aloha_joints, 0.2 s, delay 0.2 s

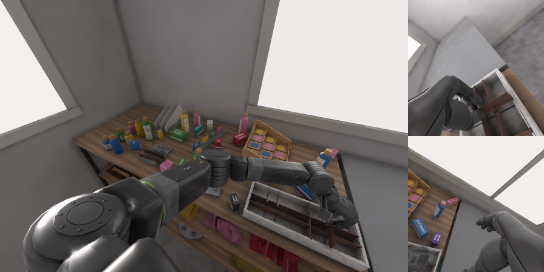R joints 109 33 -75 81 -106 91 -134, 572 -166 447, 0 0 -100, 100 0 0, 96, tips 15 -12 123, 21 106 124, 4 106 125, -13 107 122, -28 104 102. L joints 67 8 -78 66 76 -48 -20, 534 -107 82, 7 -6 -100, -32 94 -8, 0, tips 15 -39 124, 24 -52 125, 7 -53 125, -10 -43 56, -22 -42 51. Torso joints 335. Base. Head 42 36. Camera 66 57 641, 59 54 -60, 67 -74 -1
[1.172, 0.139, -1.357, 1.156, 1.323, -0.829, -0.356, 0.00, 0.015, -0.039, 0.124, 0.024, -0.052, 0.125, 0.007, -0.053, 0.125, -0.010, -0.043, 0.056, -0.022, -0.042, 0.051, 1.898, 0.571, -1.317, 1.410, -1.858, 1.589, -2.341, 1.00, 0.015, -0.012, 0.123, 0.021, 0.106, 0.124, 0.004, 0.106, 0.125, -0.013, 0.107, 0.122, -0.028, 0.104, 0.102, 0.335, 0.000, 0.000, 0.000, 0.732, 0.630]

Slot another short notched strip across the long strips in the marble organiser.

[1.161, 0.115, -1.337, 1.090, 1.389, -0.848, -0.437, 0.00, 0.019, -0.060, 0.116, 0.021, -0.040, 0.121, 0.005, -0.045, 0.121, -0.010, -0.043, 0.056, -0.021, -0.041, 0.051, 1.898, 0.572, -1.317, 1.411, -1.858, 1.589, -2.340, 1.00, 0.015, -0.012, 0.123, 0.021, 0.106, 0.124, 0.004, 0.106, 0.125, -0.013, 0.107, 0.122, -0.028, 0.104, 0.102, 0.335, 0.000, 0.000, 0.000, 0.732, 0.630]
